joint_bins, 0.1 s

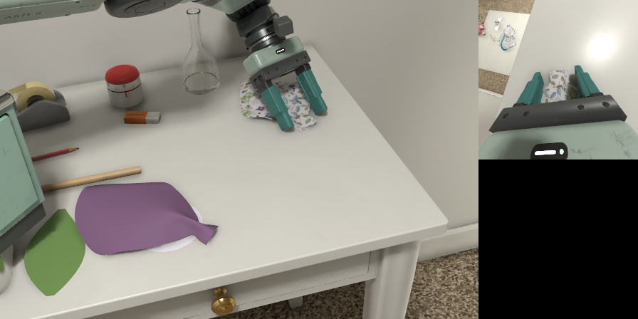R joints -59 94 54 50 79 -90 136, 264 525 778, 63 -27 -73, -39 -92 0, 62. Camera 616 -216 1326, -43 66 -62, 86 51 -5

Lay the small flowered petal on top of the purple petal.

128 128 128 128 128 128 128 64
